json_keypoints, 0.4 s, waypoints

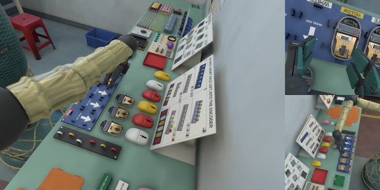R 606 144 67, -32 2 -95, 5 100 0, 71. Camera 837 -395 632, -7 66 -75, 96 25 13
{"arm": {"points": [644.1, 141.9, 181.0, 604.2, 98.7, 66.9, 608.5, 189.7, 67.3]}}

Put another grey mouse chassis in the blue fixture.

{"arm": {"points": [736.8, 82.3, 170.8, 696.0, 39.9, 56.7, 702.2, 130.7, 57.1]}}
